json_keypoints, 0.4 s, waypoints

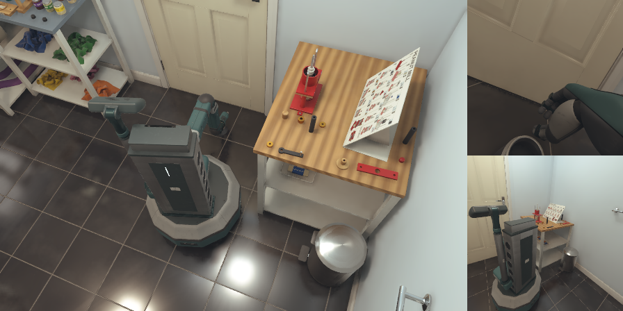R 637 -115 86, 47 11 -88, 79 -50 36, 23, tips 15 28 125, 24 66 125, 6 67 125. Base. Camera -856 -416 2125, 50 9 -86, 7 -100 -6
{"arm": {"points": [581.0, -128.5, 190.9, 620.2, -103.9, 78.0, 654.5, -125.6, 93.6], "thumb": [15.3, 27.9, 124.8], "index": [24.0, 66.2, 125.4], "middle": [6.2, 66.5, 125.3]}, "base": [0.0, 0.0, 0.000]}

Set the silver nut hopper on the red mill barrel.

{"arm": {"points": [580.7, -130.1, 182.2, 619.9, -105.6, 69.3, 654.1, -127.1, 84.8], "thumb": [15.4, 27.7, 124.8], "index": [23.8, 65.6, 125.3], "middle": [6.3, 66.6, 125.7]}, "base": [0.1, 0.0, 0.000]}
